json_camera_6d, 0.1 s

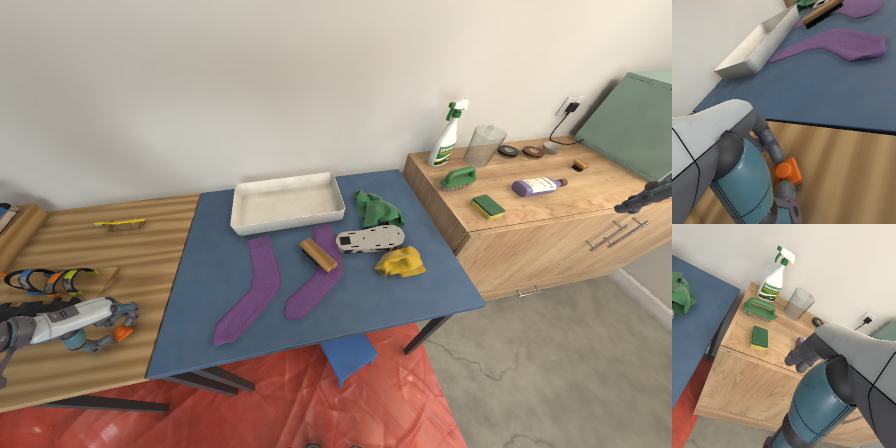R 608 16 420, 0 66 75, 5 -75 66, 119, tips 21 -14 152, 30 130 154, 6 130 155. L -580 287 606, 2 65 76, -53 65 -54, 16, tips 25 -32 134, 26 -81 136, 8 -54 88. Base. Head 3 49. Camera 656, 0 -66 -75
{"right": {"position": [0.608, 0.016, 0.420], "rotation": [-0.999, -0.035, 0.032, 0.047, -0.750, 0.659], "gripper": 0.119, "thumb": [0.021, -0.014, 0.152], "index": [0.030, 0.130, 0.154], "middle": [0.006, 0.130, 0.155]}, "left": {"position": [-0.580, 0.287, 0.606], "rotation": [0.846, 0.394, -0.358, -0.532, 0.652, -0.541], "gripper": 0.016, "thumb": [0.025, -0.032, 0.134], "index": [0.026, -0.081, 0.136], "middle": [0.008, -0.054, 0.088]}, "base": [0.000, 0.000, 0.000], "head": [0.049, 0.848]}

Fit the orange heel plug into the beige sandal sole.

{"right": {"position": [0.609, 0.017, 0.420], "rotation": [-0.999, -0.035, 0.032, 0.047, -0.750, 0.659], "gripper": 0.119, "thumb": [0.021, -0.014, 0.152], "index": [0.030, 0.130, 0.154], "middle": [0.006, 0.130, 0.155]}, "left": {"position": [-0.580, 0.279, 0.597], "rotation": [0.847, 0.394, -0.358, -0.532, 0.652, -0.541], "gripper": 0.001, "thumb": [0.024, -0.037, 0.132], "index": [0.027, -0.075, 0.134], "middle": [0.008, -0.054, 0.084]}, "base": [0.000, 0.000, 0.000], "head": [0.048, 0.848]}
